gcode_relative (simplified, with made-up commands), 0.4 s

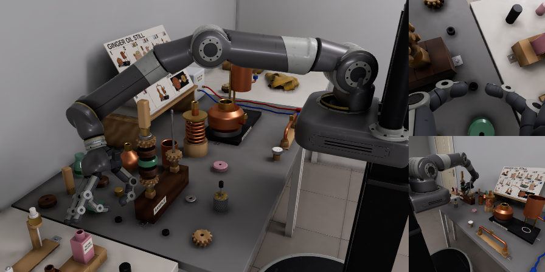R 591 400 830, -45 27 -85, 39 92 8, 28, tips 0 -27 158, 30 124 157, 0 24 160, -30 125 157. Base. Camera 17 1076 1477, 36 -82 -44, -91 -41 0

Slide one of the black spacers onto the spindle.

G91 G1 X0.5 Y-0.2 Z-13.4 A-0.1 B0.0 C2.1 S27.5
